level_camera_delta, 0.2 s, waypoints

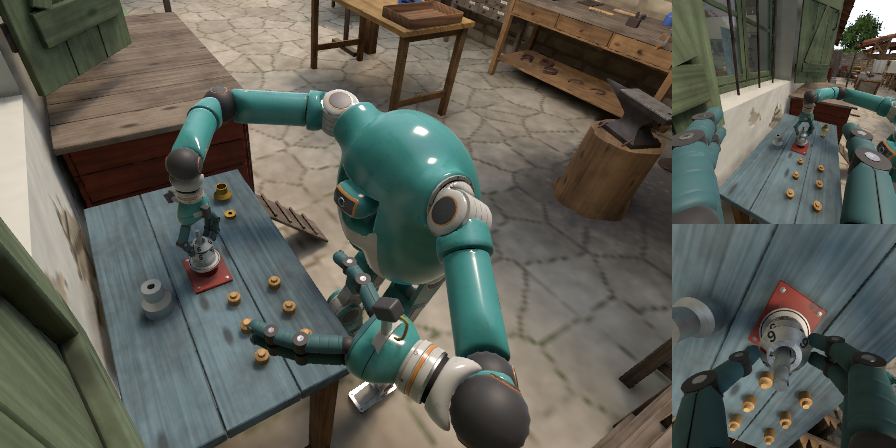R -302 741 708, -2 100 -3, 42 3 91, 51, tips 0 -34 145, 12 34 147, -12 34 146. L -15 400 301, -78 7 62, 62 -2 78, 126, tips 0 75 145, 12 -74 147, -12 -74 147. Base. Camera 852, 4 68 73, 100 -6 0

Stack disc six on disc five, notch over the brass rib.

R501514499500500500485t500506499i500496500m500495499 L500500500
